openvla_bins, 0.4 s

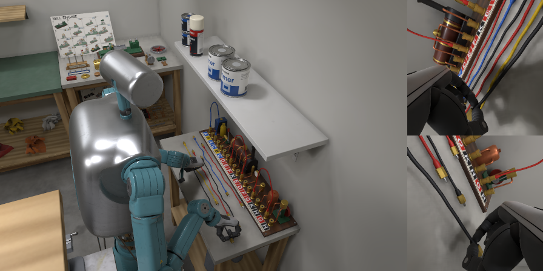R 110 418 1220, 18 93 31, 93 -26 26, 0, tips 18 36 106, 19 56 108, 6 44 68. L -52 167 1509, -17 43 89, -90 30 -32, 0, tips 18 -36 106, 19 -56 108, 6 -44 68. Base. Camera 1131, 3 -76 -65

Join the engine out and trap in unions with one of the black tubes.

138 105 113 140 150 103 0 128 128 128 129 127 128 128 128 127 138 105 114 141 149 104 0 128 128 128 128 128 128 128 128 127 128 128 128
